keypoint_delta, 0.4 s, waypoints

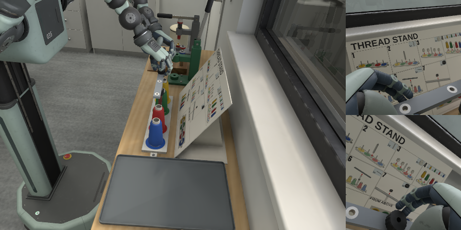R -15 425 788, 8 98 16, 88 1 -48, 36, tips 12 15 104, 20 65 105, 6 64 105, -9 34 53. L -6 438 921, -5 70 -71, -100 0 7, 22, tips 12 -22 104, 20 -57 105, 6 -56 105, -8 -34 55. Base. Camera 1430, 4 62 78, 100 -7 0

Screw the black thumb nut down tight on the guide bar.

R505500499481500492499500512t500499500i499499500m500500500r500500503 L500500500496501500505501500t501500500i500500500m500499500r500500501 B500500500
